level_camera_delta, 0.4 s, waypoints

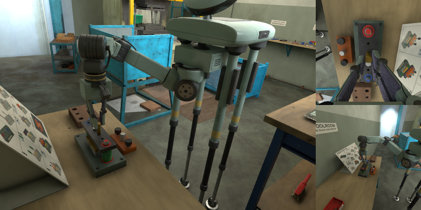R -176 374 605, 0 100 0, -81 0 -58, 16. Base. Camera 523, 3 44 90, 100 -7 0

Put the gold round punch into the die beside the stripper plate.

R500527501500500500496 B500500500
